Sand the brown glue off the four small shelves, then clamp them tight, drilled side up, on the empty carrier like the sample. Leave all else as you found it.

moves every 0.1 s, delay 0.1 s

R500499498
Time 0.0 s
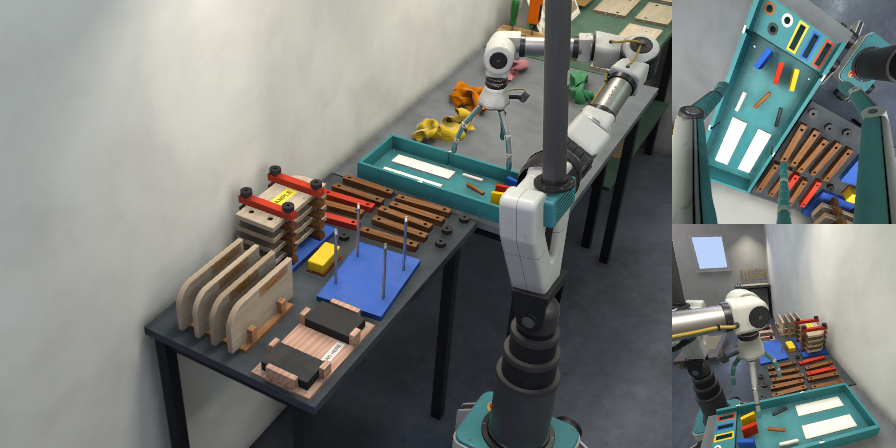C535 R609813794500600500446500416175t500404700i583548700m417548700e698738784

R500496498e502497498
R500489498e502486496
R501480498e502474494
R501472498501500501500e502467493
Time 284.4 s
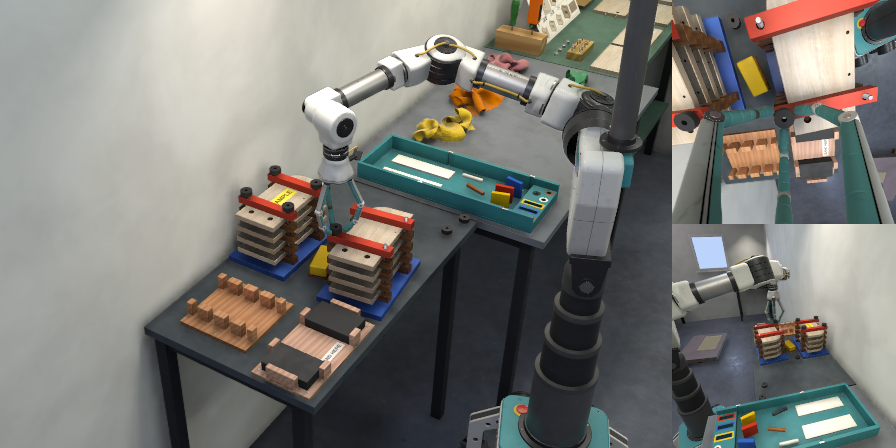C535 R503810694500600500554500416036t500476698i522512699m479512699e568727754

R501499499500425500500t500498501i501501500
R501499499501425501500
R501499499500425501500t500499500
R501499499500426500500
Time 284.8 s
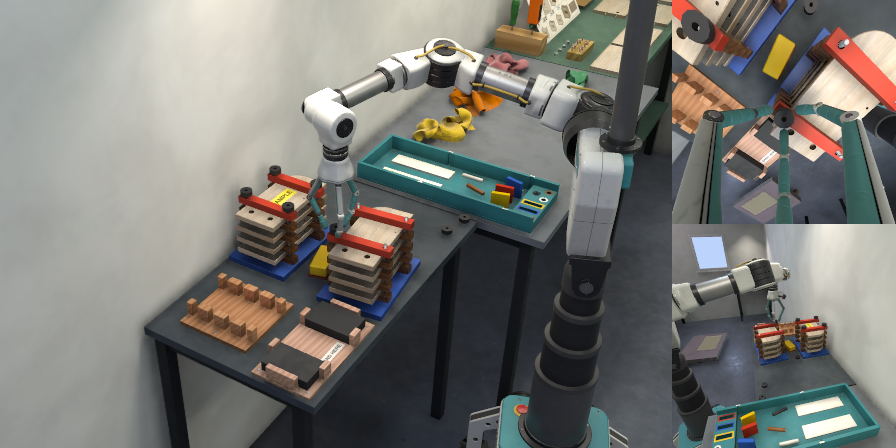C535 R503810694500600500600500490040t500474699i523513699m477513699e568729755

R501499499500426500500
R501499499501426500500
R501499498501426500500e499504500
R501499499500426500500
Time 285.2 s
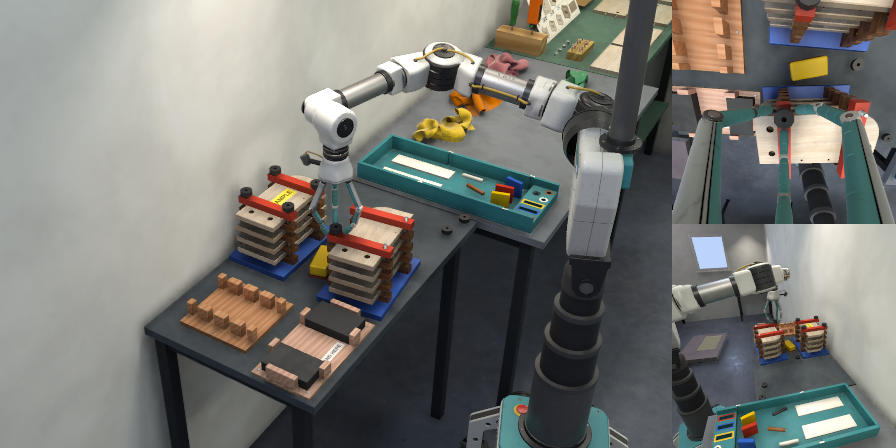C535 R503810694500600500570500571040t500473699i523513699m477513699e568732755

R501499498500426500500
R501499499500425500500
R501499499500425500500
R501499499500426500500
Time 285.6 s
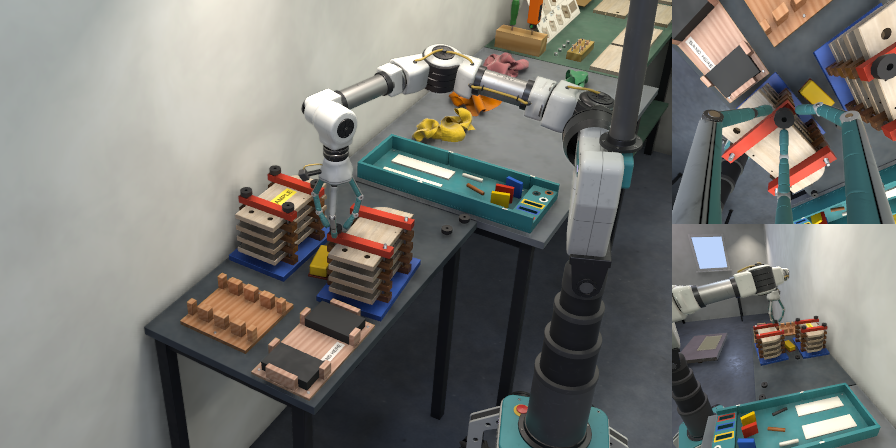C535 R503810694500600500488500599040t500473699i523513699m477513699e568733756

R501499499500426500500
R501499499500426500500
R501499499501426500500e499503499
R501499498501426500500
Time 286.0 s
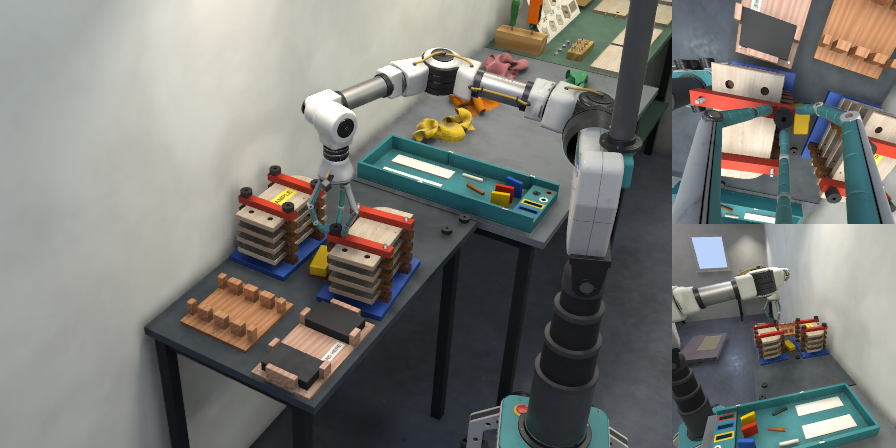C535 R503810694500600500415500553040t500473699i523513699m477513699e568735756

R501499498501425500500
R501498498500429500500
R501499499500450500500
hold
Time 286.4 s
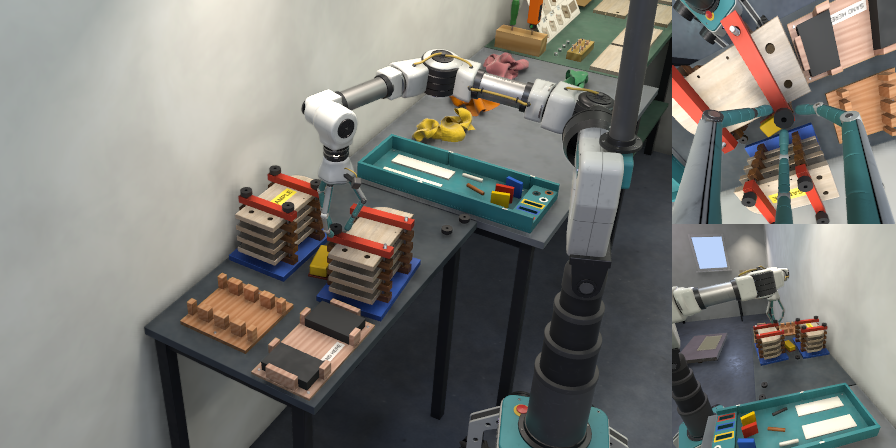C535 R503810694500600500405500470040t500473699i523513699m477513699e567736756

hold
R501499499500498500500
hold
hold
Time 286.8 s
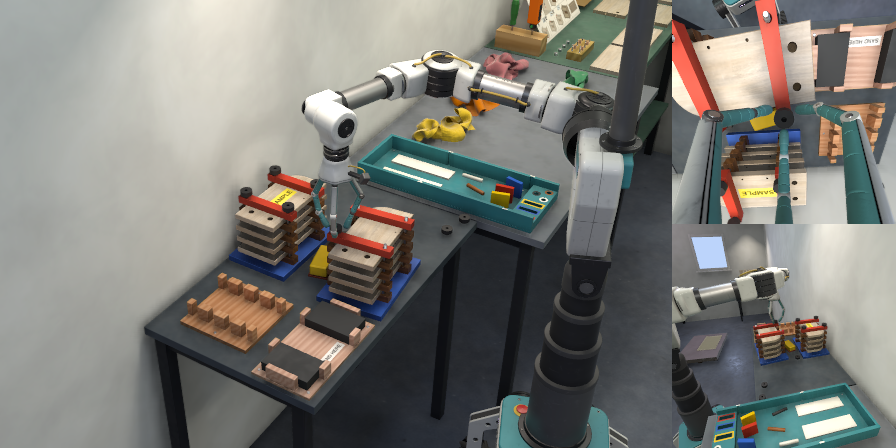C535 R503810694500600500409500458040t500473699i523513699m477513699e567736756

R501499498500503500500t500502500i498499500m502499500
R501499498500509500500t500508500i493496500m506496500
R501499498500529500500t500512500i490494500m509494500
R501499499500551500500t500501500i499499500m501499500e499496498
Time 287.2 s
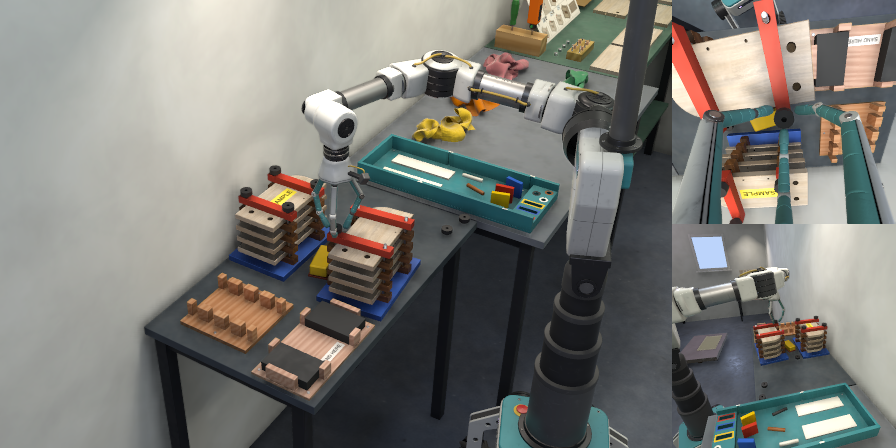C535 R503810694500600500407500464031t500478699i519511699m481511699e567736756

R501499499500566500500t500504498i493497497m506496498
R500499499500572500500t500510496i485492494m514491494
R501499499500574500500t500516495i480489492m520488492
R501498499500574500500t500514495
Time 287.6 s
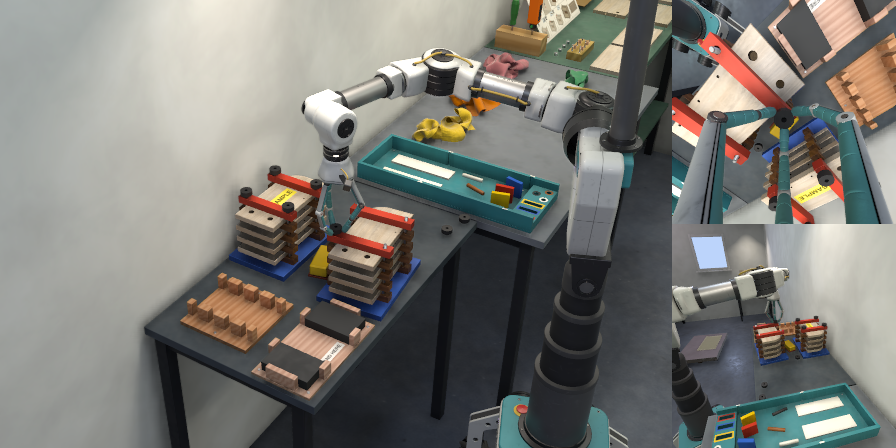C535 R503810694500600500408500538026t500480699i517509699m483510699e568735756

R501498499500574500500m518489493
R501498499500574500500i480491493
R501498499500575501500t500513496m517488493
R501498499500575501500
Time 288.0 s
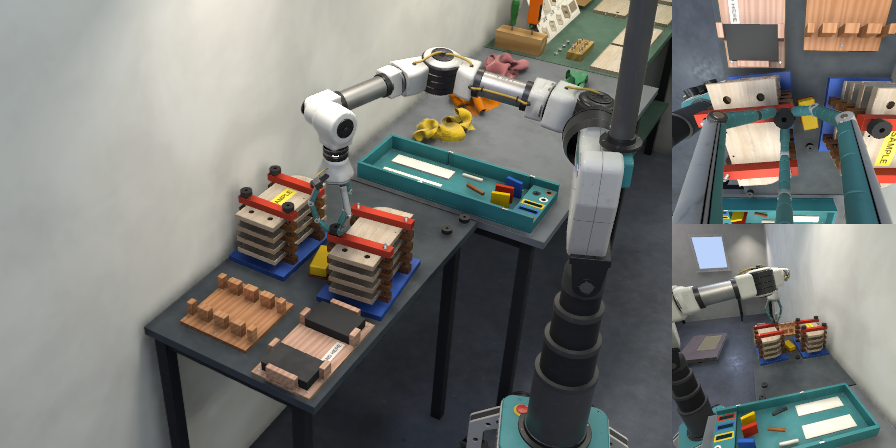C535 R503810694500600500472500596026t500481698i517509699m484511698e568734756

R501498499500574500500e500493499
R501498499500574500500
R501498499500574500500
R501498499500575500500
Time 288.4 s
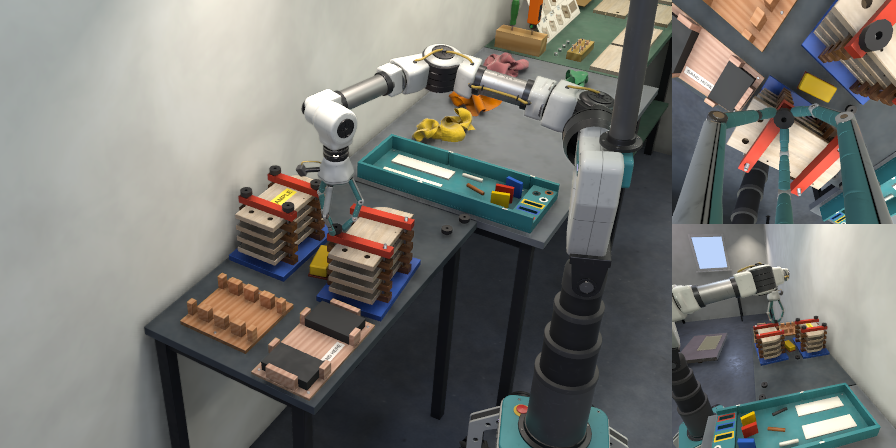C535 R503810694500600500557500582026t500481698i517509699m484510698e568731755

R501498499500575500500
R501498499500575500500e500493497
R501498499500574500500
R501498499500574500500
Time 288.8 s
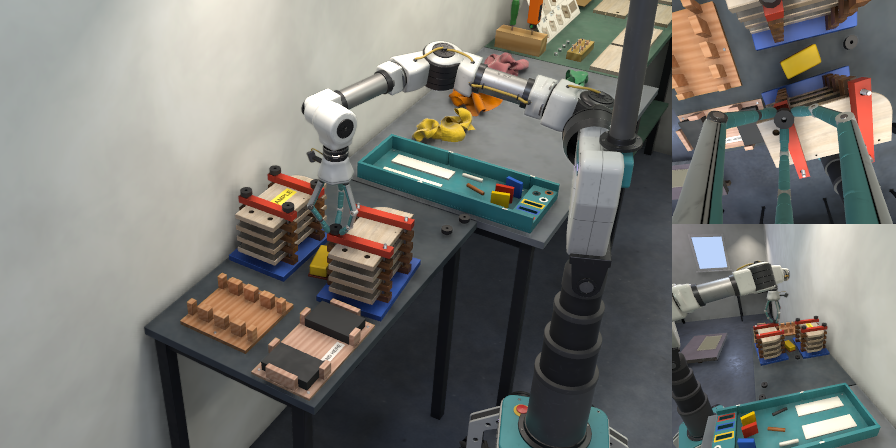C535 R503810694500600500600500507026t500481698i517509699m483510698e568729755

R501498499500574500500
R501498499500574500500
R501498498500574500500
R501498498500575500500
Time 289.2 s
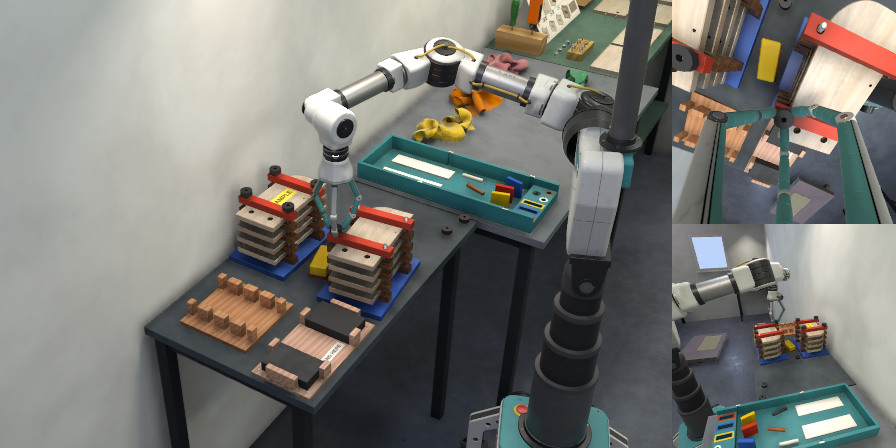C535 R503811694500600500568500427026t500481698i517509699m483510698e568727754

R501498499500575500500e501491497
R501498499500575500500
R501498499501574500500
R501498499501570500500
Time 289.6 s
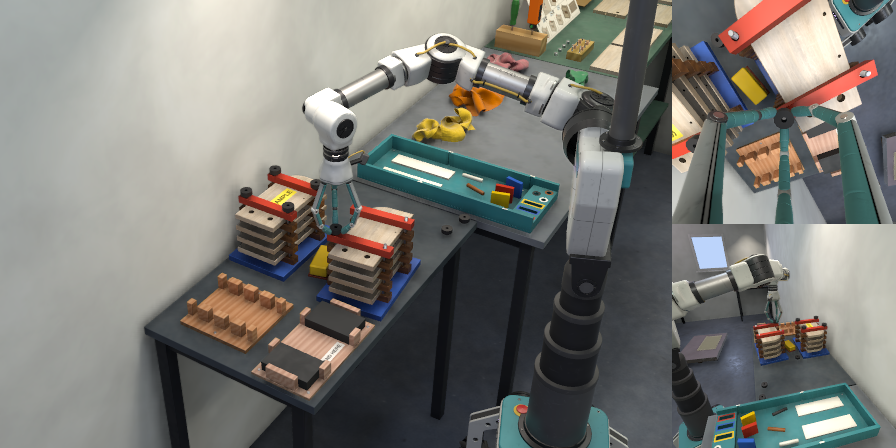C535 R503811694500600500485500401026t500481698i517509699m484510698e569724753

R501498499500549500500
R501498499500526500500
hold
hold
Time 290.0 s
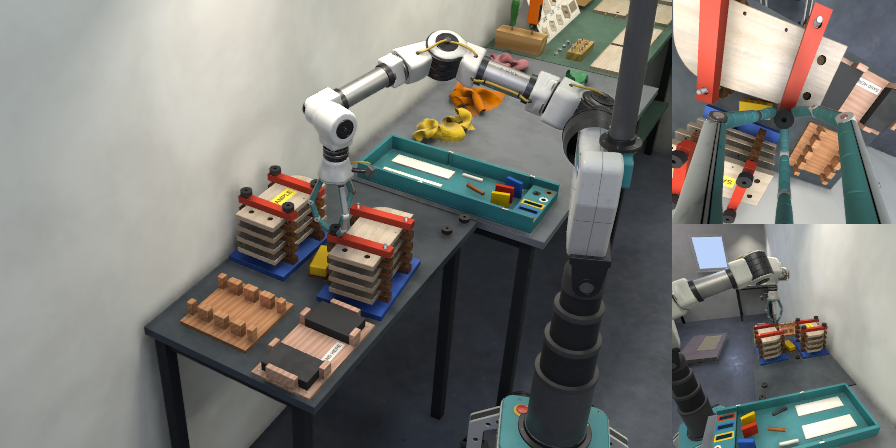C535 R503811694500600500436500423026t500481698i517509699m484510698e569722753

hold
R501498499500498501500t500510497i485493495m513490495
R501498499500492501500t500503499i495498498m505497498
R501498499500471500500t500499500i501500500m500501500
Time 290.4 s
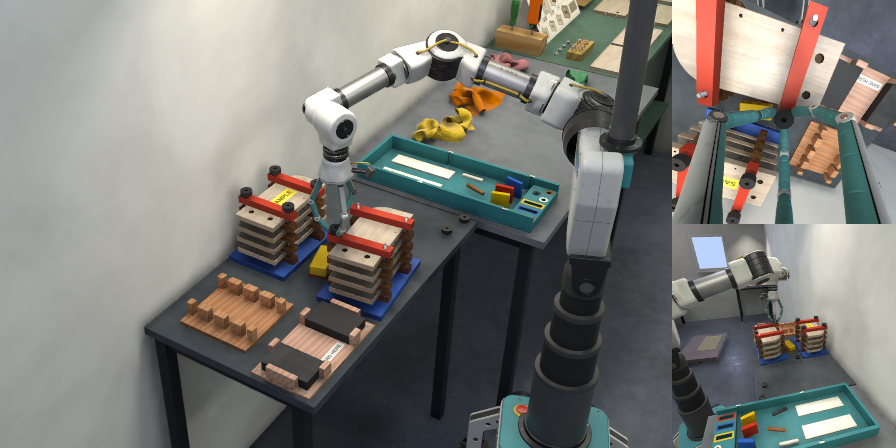C535 R503811694500600500437500422026t500481698i517509699m483510698e569722753

R501498499500449500500t500499500i501500500m499501500
R501498499501433500500t500498500i501500500m499501500
R501499499501428500500t500498500i502501500m498501500
R501499499501426500500t500497500i503501500m498502500
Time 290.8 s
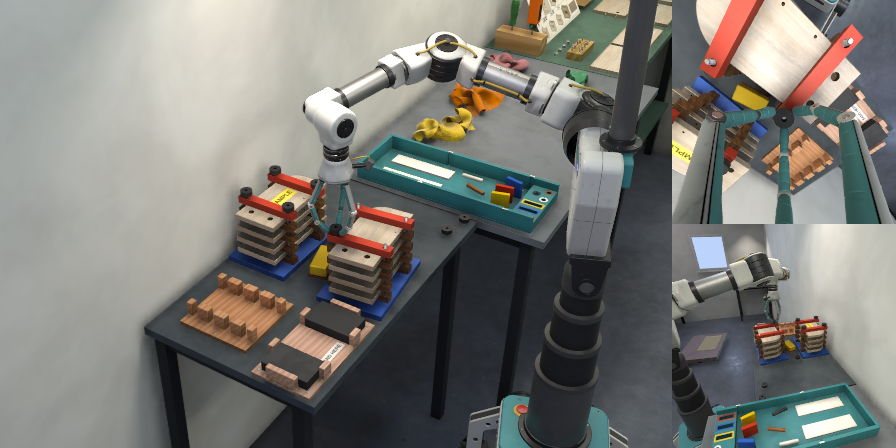C535 R503810694500600500491500400031t500478698i519511699m481511699e569725754

R501499499500426500500t500498500
R501500499500426500500t500498500i502502500m498501500e499508502
R501499499500426500500t500498500i502501500m498501500
R501499499501426500500t500498501i501501500
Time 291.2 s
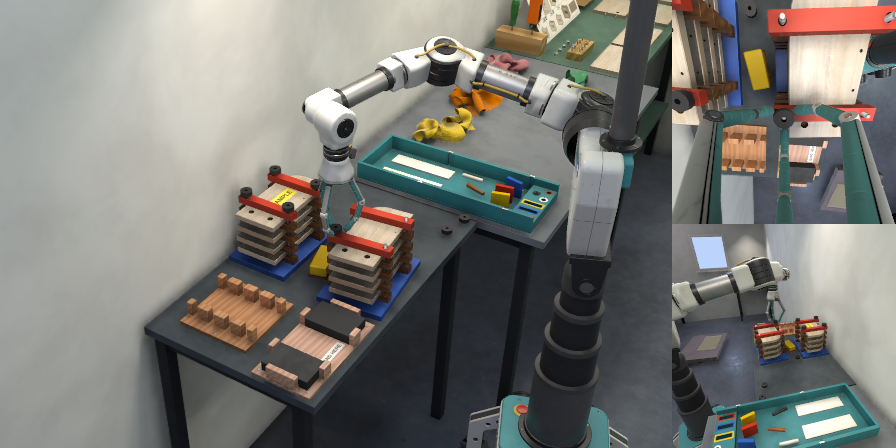C535 R503810694500600500572500430037t500475698i522512699m479513699e568728755

R501499498501425500500m498500500
R501499499501425500500t500499501m499500501
R501499499500425500500
R501499499500426500500
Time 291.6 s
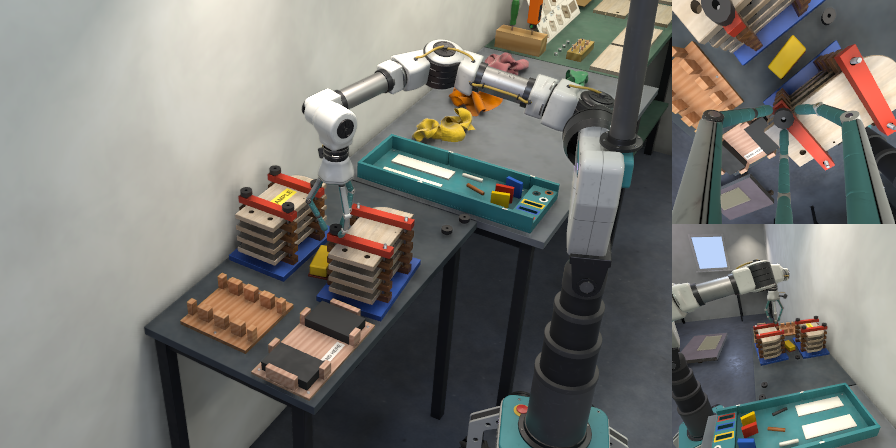C535 R503810694500600500599500513040t500473699i523513699m477514699e568730755

R501499499500426500500
R501499499500426500500e499505501
R501499498500426500500
R501498498500426500500
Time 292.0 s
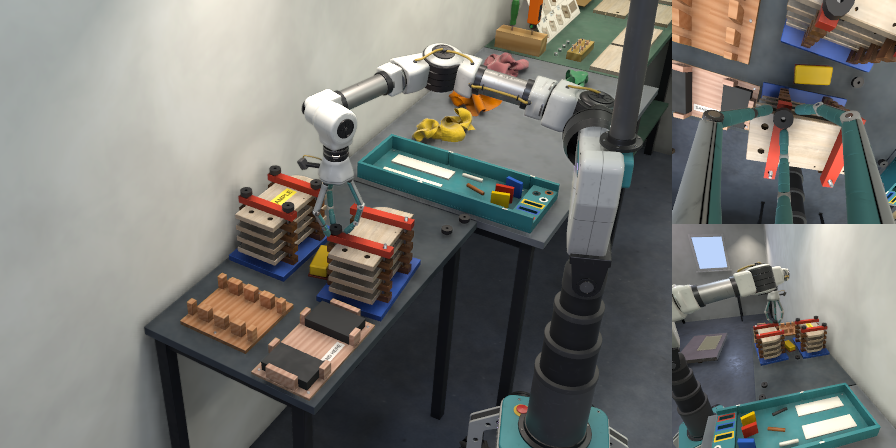C535 R503810695500600500552500585040t500473700i523513699m477514700e568732755

R501499498500426500500
R501499499500425500500
R501499499500425500500
R501499499500426500500
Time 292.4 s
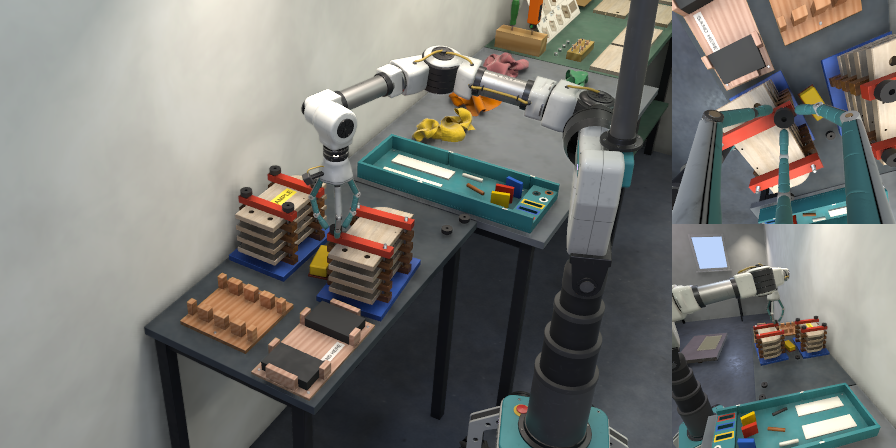C535 R503810694500600500466500594040t500473700i523513699m477514700e568734756

R501499499500426500500
R501499499500426500500e500503501
R501499499501425500500
R501499499501425500500
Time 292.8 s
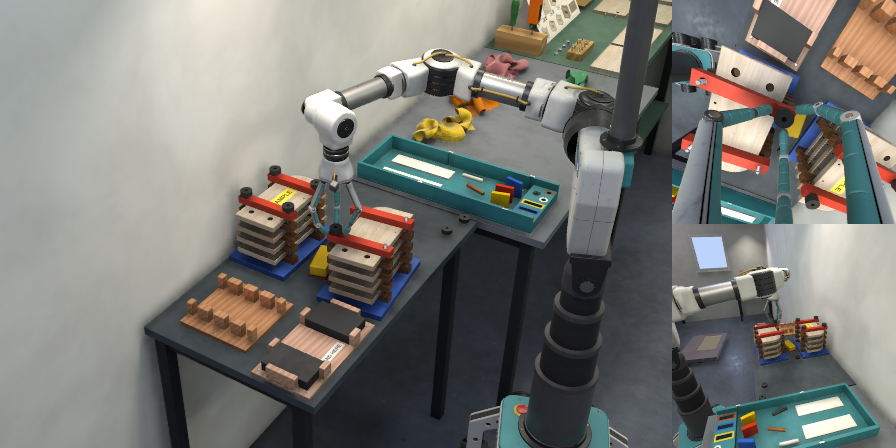C535 R503811695500600500406500533040t500473700i523513699m477514700e568735756

R501498498500430500500
R501498498500451500500
R501499499500474500500
hold
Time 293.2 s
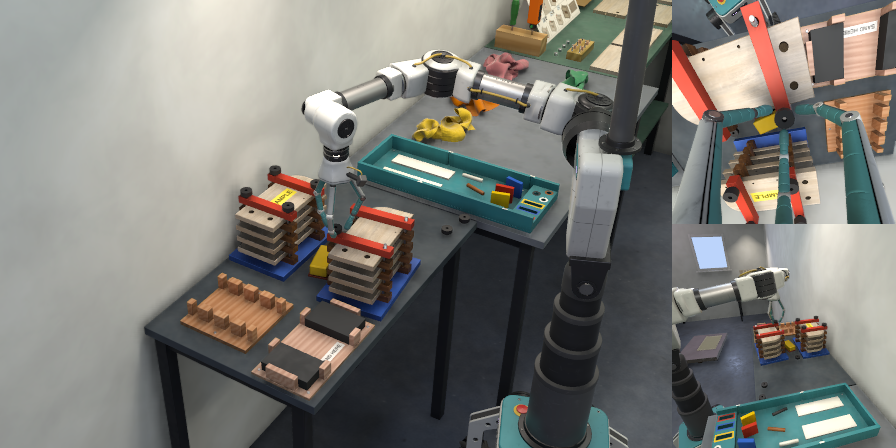C535 R503810694500600500408500461040t500473700i523513699m477514700e567736756

hold
hold
R501499498500503500500t500503500i498499501m503498500
R501499498500509500500t500509500i493496501m508495500
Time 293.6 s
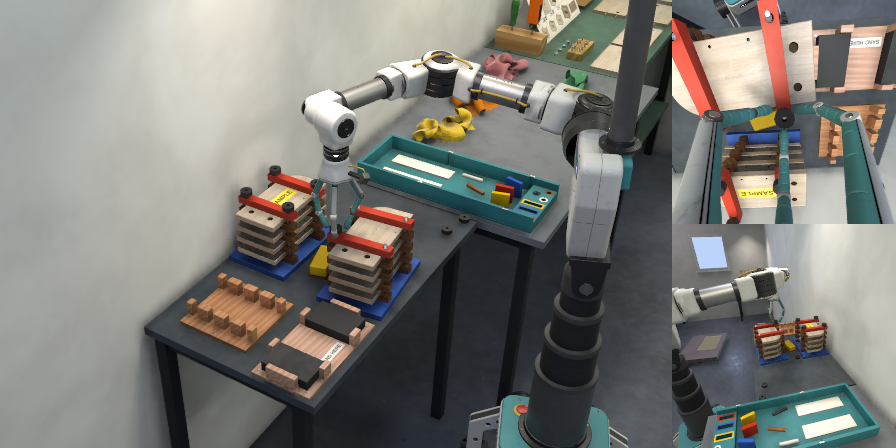C535 R503810695500600500410500457040t500473700i523513699m477513700e567737756

R501499499500529500500t500512500i490494500m511494500
R501499499500550500500t500504499i495497498m505497498
R501499499500565500500t500508497i488494495m512492495
R500499499500570500500t500515494i478489491m519487491
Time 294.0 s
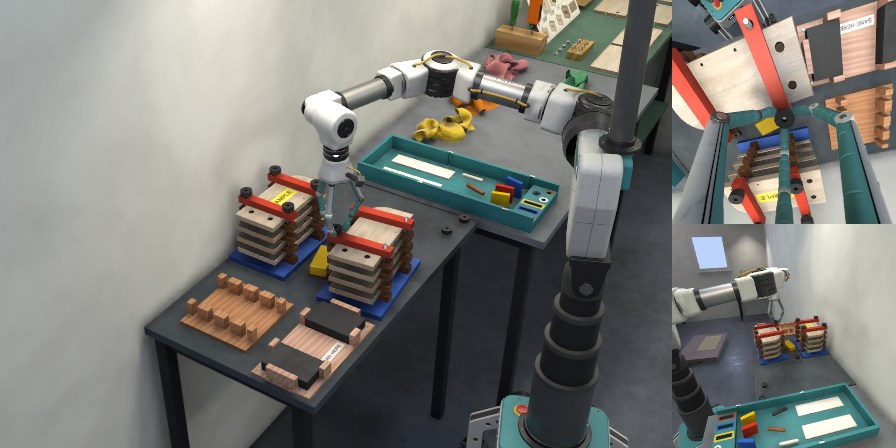C535 R503810694500600500400500495028t500480700i519510700m483511700e567736756

R501498499500572500500t500518493i475488490m522485490
R501498499500573501500
R501498499500573501500
R501498499500573500500
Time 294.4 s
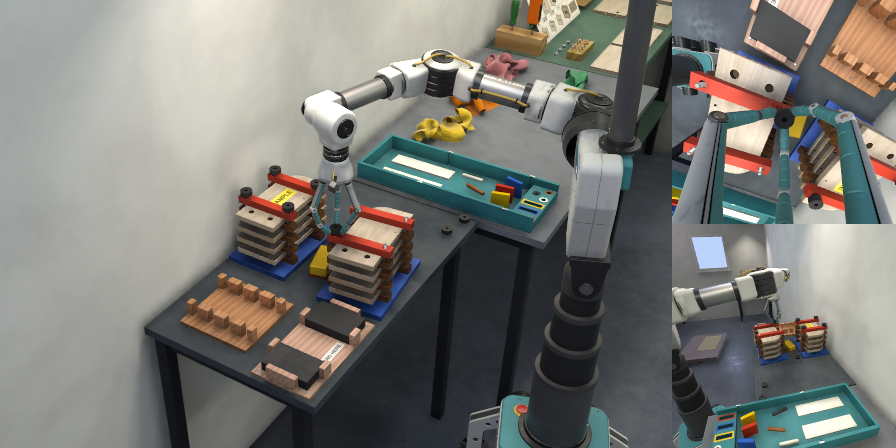C535 R503811694500600500431500573026t500481698i518509699m484510699e568735756

R501498499500573500500e500492498
R501498499500573500500
R501498499500573500500
R501498499500573500500
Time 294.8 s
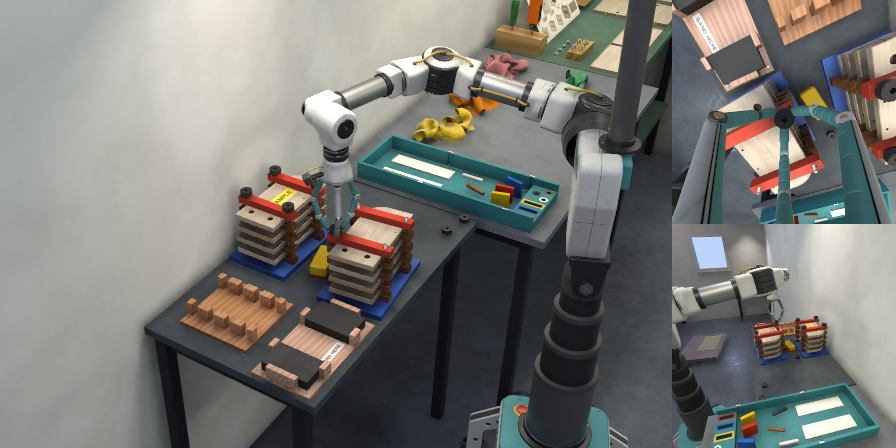C535 R503811694500600500512500599026t500481698i518509699m484510699e568733756

R501498499500573500500
R501498499500573500500
R501498499500573500500i476490491m521484491
R501498500500572500500e500493497
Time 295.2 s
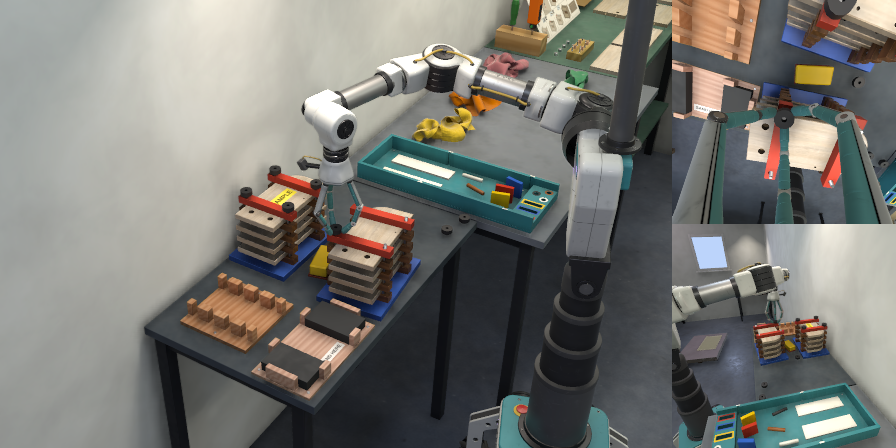C535 R503811694500600500584500555026t500481698i518509699m484510699e568732755

R501498499500572500500
R501498499500571500500
R501498499500562500500
R501498499500551500500
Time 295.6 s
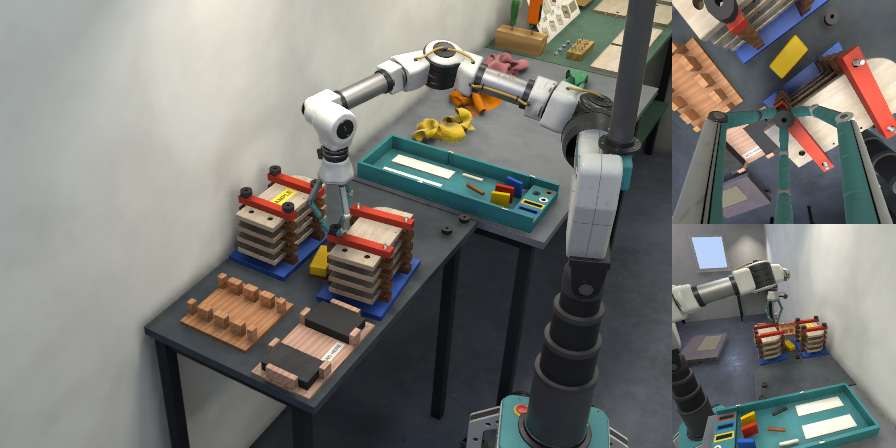C535 R503811694500600500596500473026t500481698i517509699m483510699e568729755

R501498499501543500500
R501498499501540500500
R501498499500539500500
R501498499500539501500
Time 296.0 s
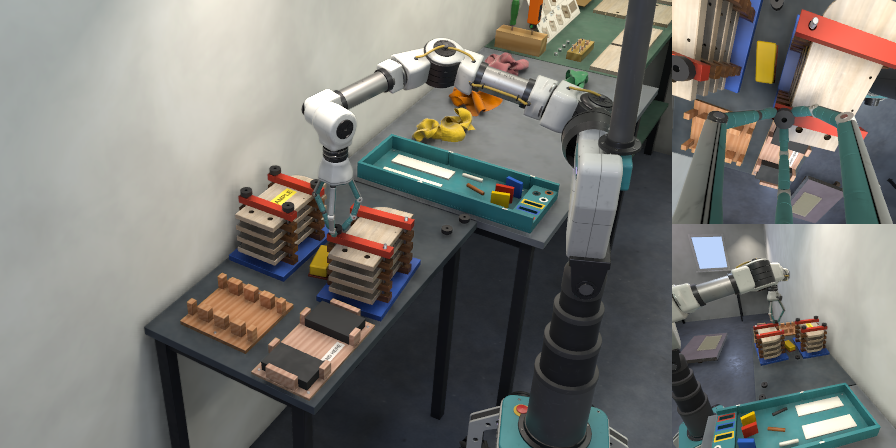C535 R503811694500600500569500428026t500481698i517509699m483510699e568728754

R502498499500539501500
R501498499500539500500
R501498499500539500500
R501498499500539500500e501494498
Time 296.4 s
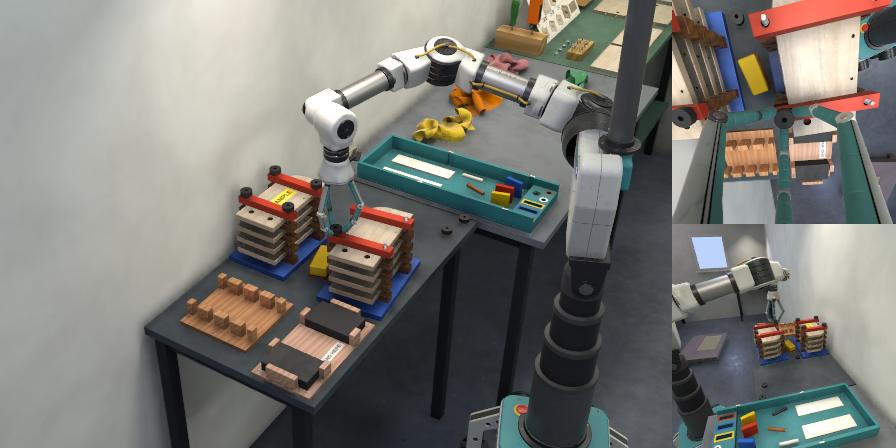C535 R503811694500600500529500404026t500481698i517509699m484510699e569727754

R501498499500539500500
R501498499500539500500
R501498499500539500500
R501498498500539500500
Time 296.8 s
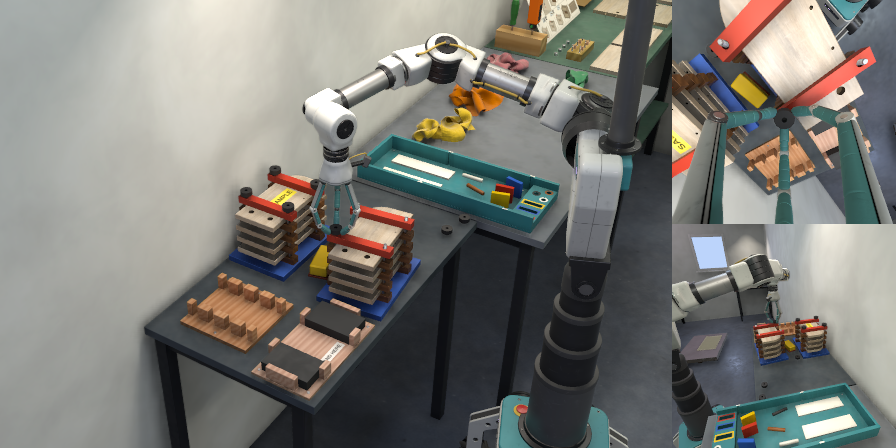C535 R503811694500600500482500402025t500482698i517509699m484510699e569724754

R501498498500539500500
R501498499501537500500
R501498499501526500500t500516495i475490491
hold
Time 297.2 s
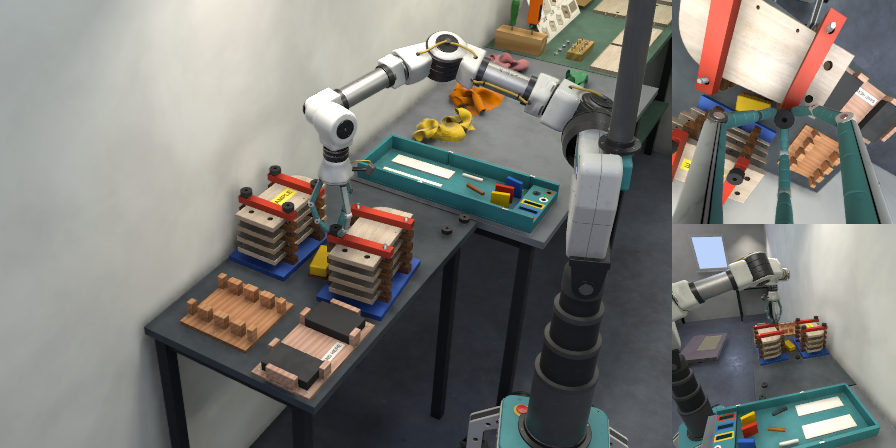C535 R503811694500600500441500419025t500481698i517509699m484510699e569723753

hold
hold
hold
R501498499500498500500t500508498i487495496m511491496
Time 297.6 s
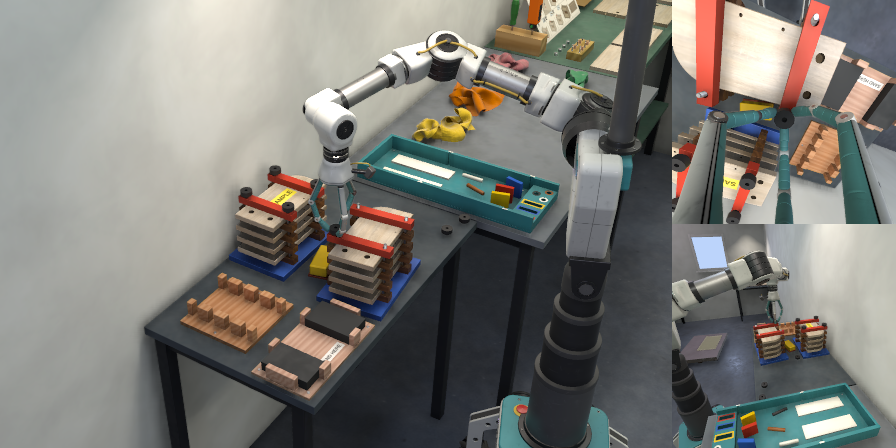C535 R503811694500600500436500423026t500481698i517509699m484510699e569723753

R501498499500492500500t500501500i500500501m501500500
R501498499500472500500t500499500i501500500m499501500
R501498499500451500500t500499500i501501500m499501500
R500499499500436500500t500498499i501500499m499501499
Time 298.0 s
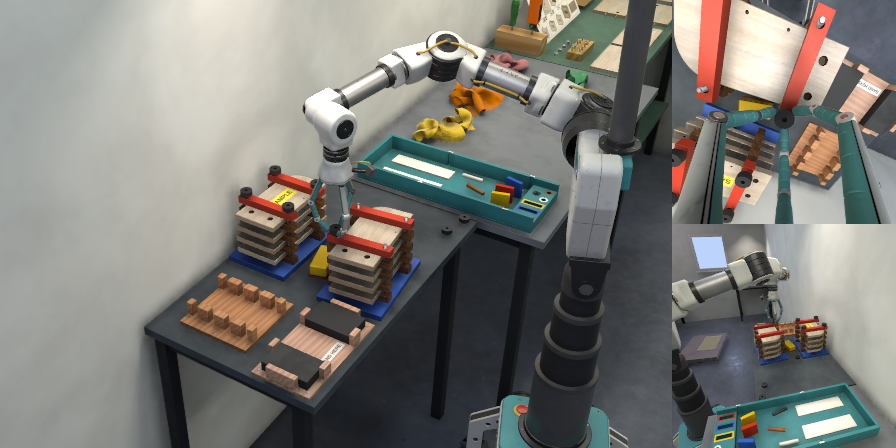C535 R503811694500600500452500412030t500479699i519511700m481510699e569724753

R500499499500431500500t500498499i502501499m499502499
R501499498500429500500t500497500i503501500m498502500
R501499499501428500500e498507500
R501499499501428500500t500498501m497501501
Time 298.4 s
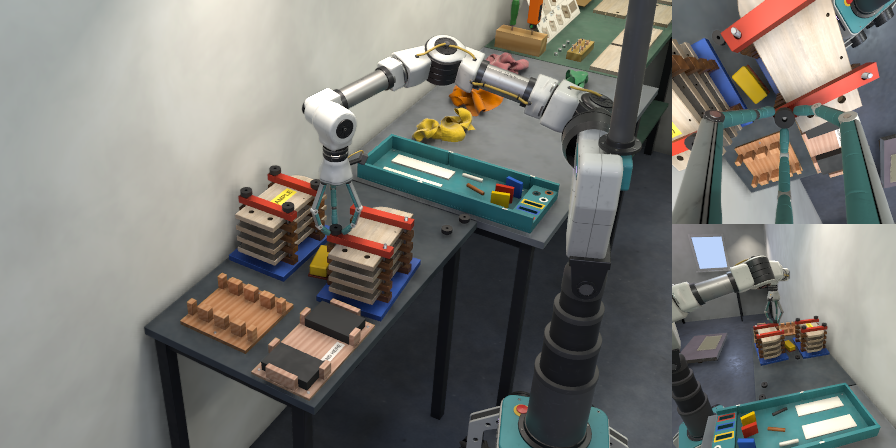C535 R503811694500600500531500405035t500477698i521512699m480513699e568727754

R501499498500428500500t500498501i501501500
R501499498500428500500t500498501i501501500
R501499499500429500500i501501500
R501499499500429501500t500499500m499500500
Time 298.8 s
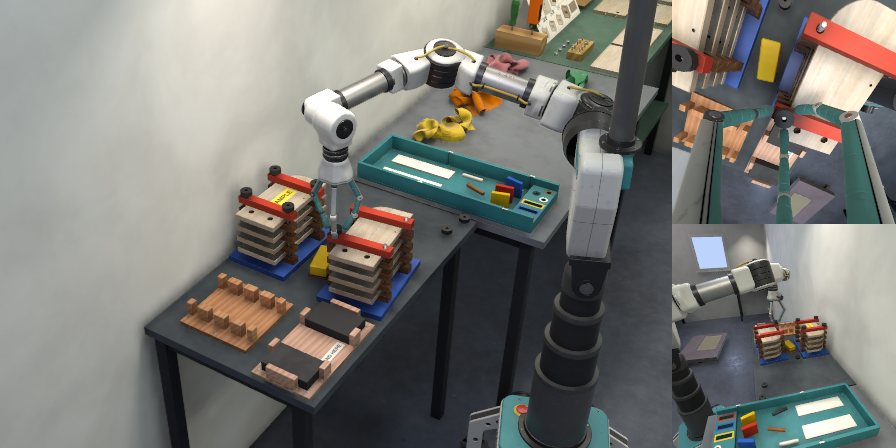C535 R503811694500600500593500462039t500474699i523513699m478513700e568729755

R501499499500429500500t500499500
R501499499500428500500
R501499499500428500500
R501499498500428500500e499505500
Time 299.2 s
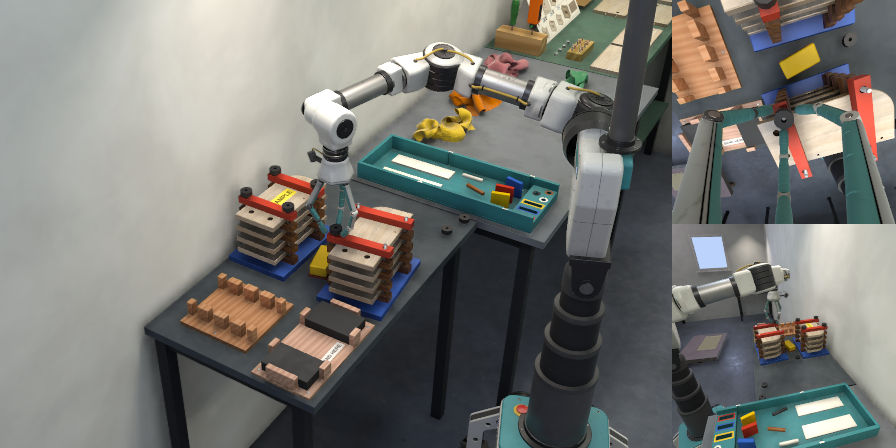C535 R503811694500600500589500545040t500473699i523513699m477513700e568732755

R501499499500432500500
R501498498500452501500
R501499499500475501500
R501499499
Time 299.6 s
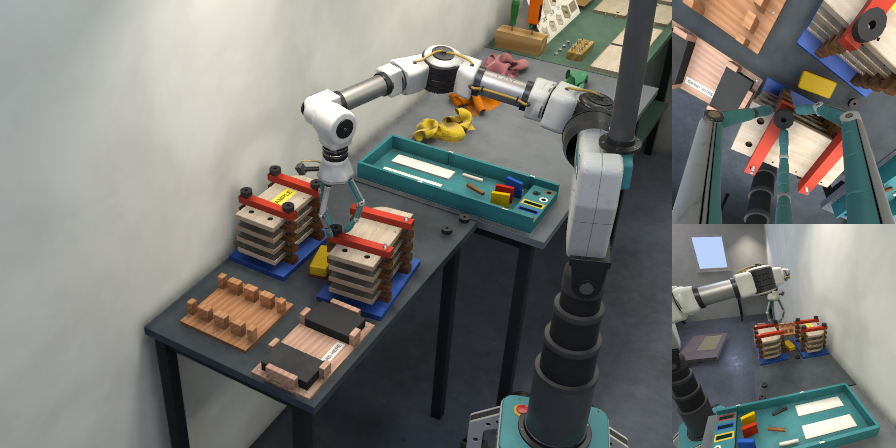C535 R503811694500600500538500593040t500473699i523513699m477513700e568733756

hold
hold
hold
hold
R501499499500513500500t500505500i495497500m505497500
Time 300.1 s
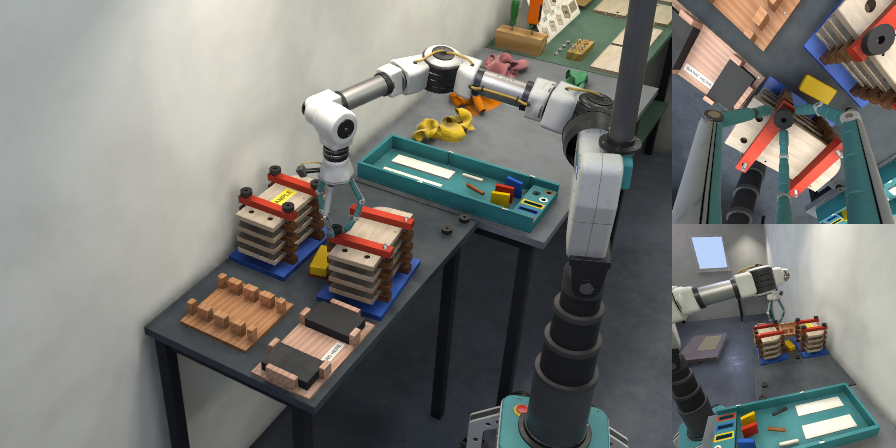C535 R503811694500600500534500594040t500473699i523513699m477513700e568733756

R501499499500526500500t500511500i490495500m510494500
R501498499500535500500t500512500i490494500m510494500
R501498499500538500500t500503499i495497498m505497498
R501499499500539500500t500509495i487493494m514490493
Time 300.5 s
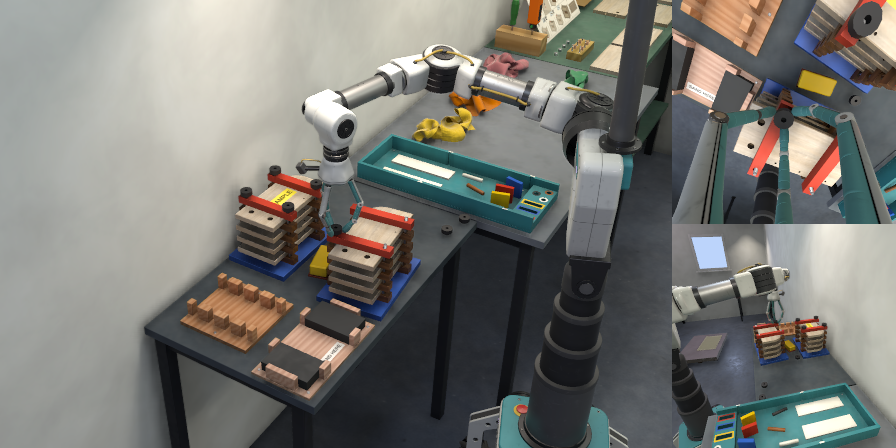C535 R503811694500600500560500580028t500480701i518509701m483512701e568732756

R501499499500539500500t500516493i477490490m521484490
R501498499500539500500t500518494i476492491m521483490
R501498499500539500500m520482490e500494497
R501498499500539500500i476493491
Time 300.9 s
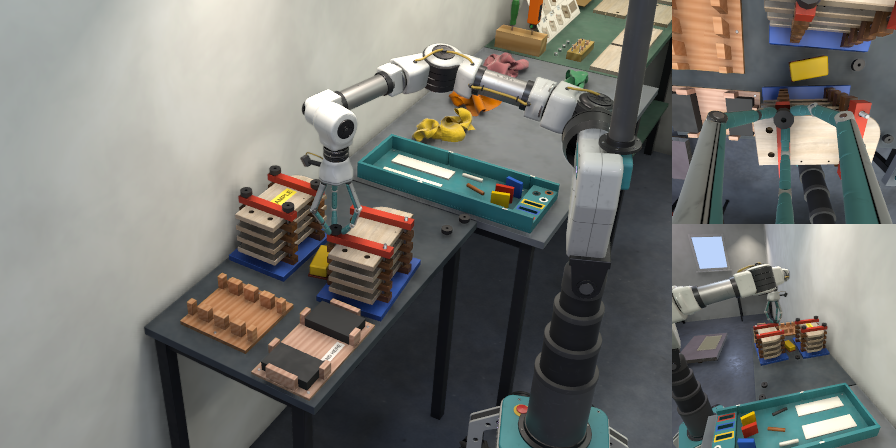C535 R503811694500600500590500544026t500481698i517507699m485512699e568731755

R501498499500538500500t500516495m519481491
R501498499500538500500i475493491
R501498499500539500500
R500497499500539500500i475495491m518480491
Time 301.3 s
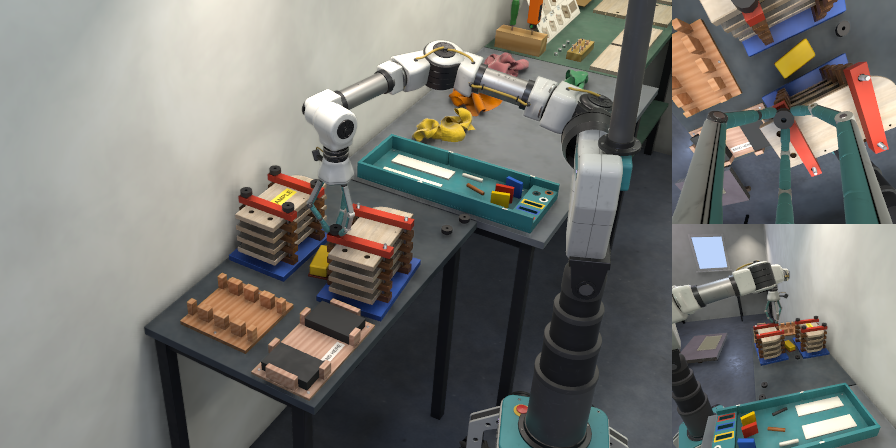C535 R503811694500600500600500500025t500481698i518506699m486513699e568730755

R501499499500500500500i473497491m515477491
Ri471501491m511474491
Ri471502491m512472491
hold
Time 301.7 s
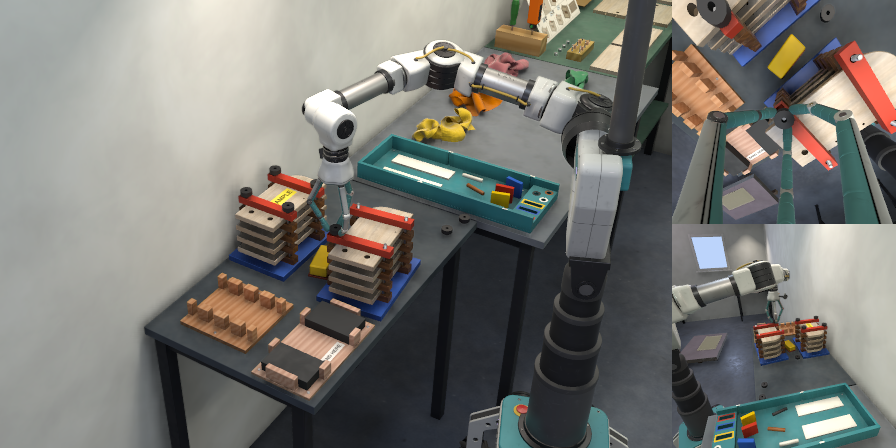C535 R503811695500600500600500493025t500481698i517506698m486513699e568730755

hold
Ri475497492m516477491
Rt500508498i488499497m508490497
Rt500499500i500501500m500500501
R501497497i500501500m499500500
R501495497t500498500i500502500m498500500
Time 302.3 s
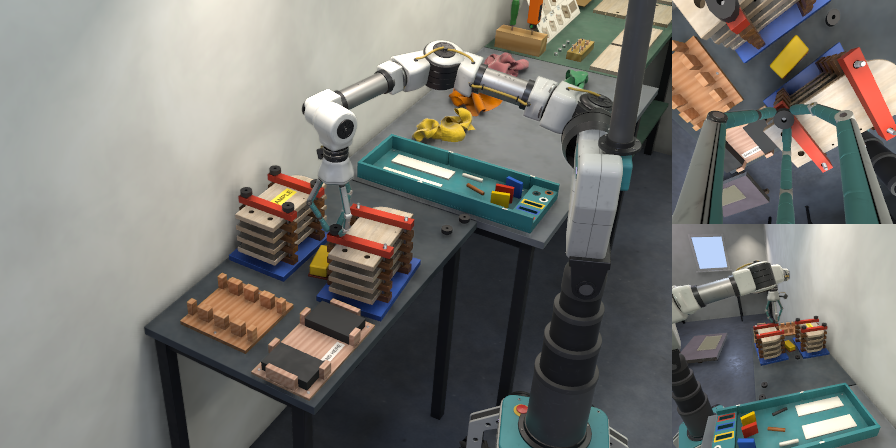C535 R503811694500600500600500494029t500479699i520506699m485515700e568730755

R501488498501499500500t500498500i500502500m497500500
R503479499501497500500t500500499i498501500m499499500
R508471503501492500500t500498500i502502500m497501500
R516469510500487500500i503503500m496501500
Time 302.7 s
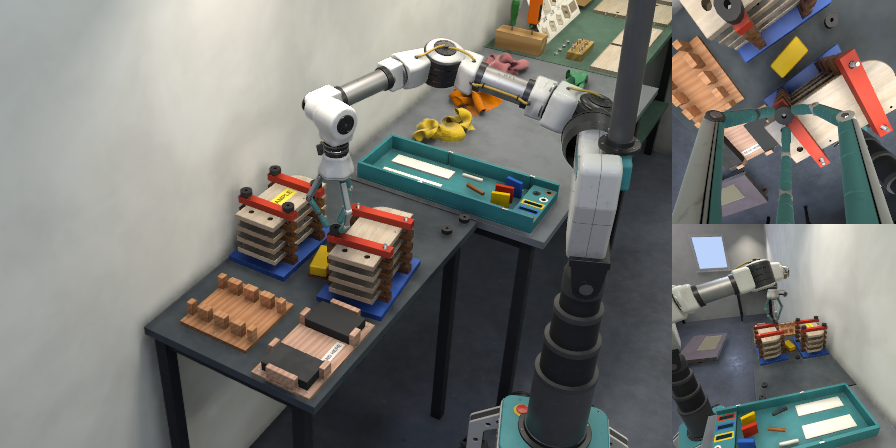C535 R503805694500600500600500498031t500478698i520508699m483514699e569727755

R529478521500482500500t500496501i503504500m495500500
R541490531500480500500t500497501i502503500
R550501538500478500500i501502500m498499500
R554507541500478500500e537503554
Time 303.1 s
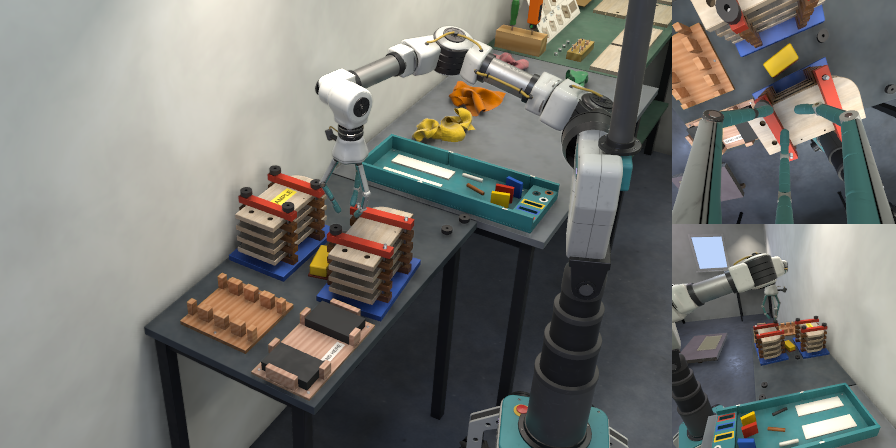C535 R515800704499600500598501521040t500474699i523512699m478514700e577724769

R555509542500478499500t500499500i500501500e542504554
R556509542500478499500m499500500
R556510542500478499500
R556510542501478499500
